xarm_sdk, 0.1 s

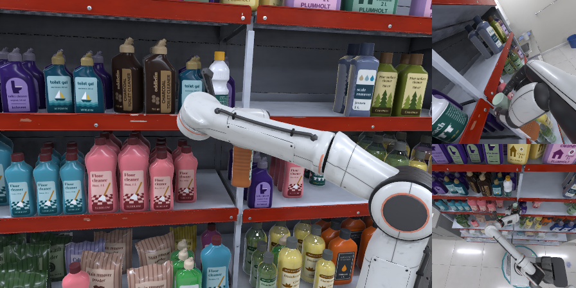R 178 -474 1353, -12 -93 -36, -99 13 -1, 16, tips 21 43 176, 21 98 178, 9 64 89, -14 61 79, -31 60 73. Camera 439 440 1553, -19 -95 -26, -98 18 4
arm.set_servo_cartesian([177.6, -474.0, 1352.8, -178.6, -69.1, -99.0])
arm.set_gripper_position(102)
arm.move_thumb(20.6, 43.5, 176.0)
arm.move_index(21.2, 97.9, 177.6)
arm.move_middle(8.9, 64.3, 89.0)
arm.move_ring(-14.0, 61.2, 79.5)
arm.move_little(-31.3, 59.6, 72.6)

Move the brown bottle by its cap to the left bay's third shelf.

arm.set_servo_cartesian([208.4, -476.1, 1308.7, -179.5, -68.4, -100.6])
arm.set_gripper_position(8)
arm.move_thumb(24.7, 66.5, 169.0)
arm.move_index(24.8, 75.3, 171.7)
arm.move_middle(9.0, 64.3, 88.9)
arm.move_ring(-14.2, 61.6, 79.1)
arm.move_little(-30.8, 59.6, 72.7)
